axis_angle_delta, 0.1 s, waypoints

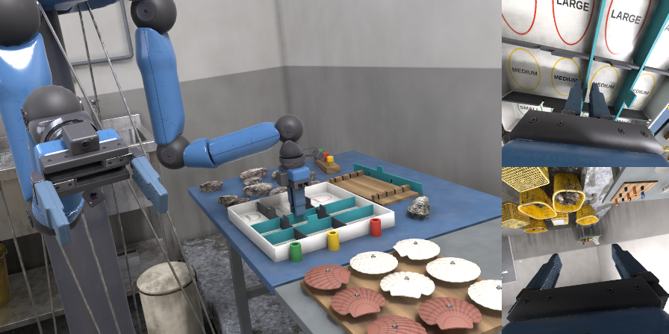R 459 -452 347, 77 -47 -43, 52 85 0, 94. L 375 301 46, 0 0 -100, 73 -68 0, 18. Base. Camera 800 -798 501, -43 86 -26, 90 41 -13

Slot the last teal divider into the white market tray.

right position: 0.0 0.0 0.0; rotation: 0.36 0.93 -0.02 0.8
left position: 0.2 0.2 2.0; rotation: 0.84 -0.54 -0.06 0.6
base: 0.0 0.0 0.0
